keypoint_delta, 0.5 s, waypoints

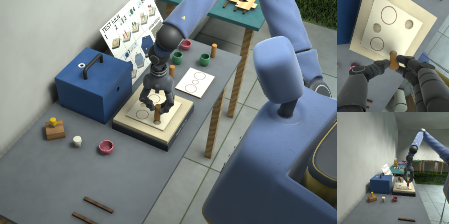R 12 1205 1150, 0 100 0, 100 0 -6, 13, tips 0 -19 176, 15 18 178, -15 16 178. Base. Camera 2164, 3 73 68, 100 -5 0

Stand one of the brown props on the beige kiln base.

R498527503517500497491500499t500509497i500492497m500493498 B500500500
